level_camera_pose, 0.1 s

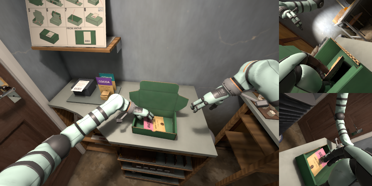R 254 366 308, -3 98 20, -99 0 -12, 60, tips 13 3 104, 17 76 105, 4 75 105. L 37 533 367, 39 92 1, -91 38 14, 11, tips 13 -29 104, 18 -53 105, 3 -52 105. Base. Head 8 34. Camera 1367, -1 66 75, 100 2 0
R564592327497598520401500488060t500500500i500500500m500500500 L509633342539592501409538514011t500500500i500500500m500500500 B500500500 E500500

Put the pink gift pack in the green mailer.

R563592327498598520401500488060 L509633342538592501409538514029t500511500i500493501m500492501
